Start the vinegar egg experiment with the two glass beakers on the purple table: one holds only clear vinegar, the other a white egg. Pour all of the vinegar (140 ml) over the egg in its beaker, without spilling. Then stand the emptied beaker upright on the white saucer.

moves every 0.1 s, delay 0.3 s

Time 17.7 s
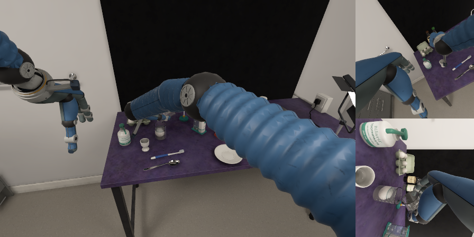C533 R480633470567553551443493582062t527530698i542619699m511616699r481569590e518544336 L412599380500600500518500402153t527517696i537333698m507332700r478331694e424454270

R523492497493505518500
R527492494492505520500
R531493491492506521500
R534495489492506521500
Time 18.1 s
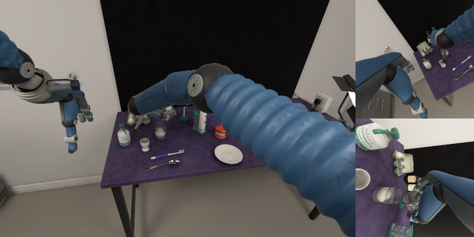C533 R483633470562563546447491584062t527530698i542619699m511616699r481569590e524538338 L412599380500600500518500402153t527517696i537333698m507332700r478331694e424454270

R538496486492506521500
R541498484492506521500
R544498482492506521500
R547500481492506521500
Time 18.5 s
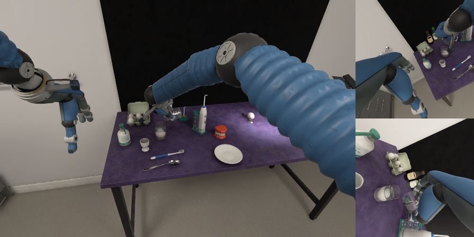C533 R491632468546581537455486588062t527530698i542619699m511616699r481569590e539524342 L411599380500600500518500402153t527517696i537333698m507332700r478331694e423454269

R549501479492506521500
R551503478492507521500
R552504476493506521500
R553506475493506521500
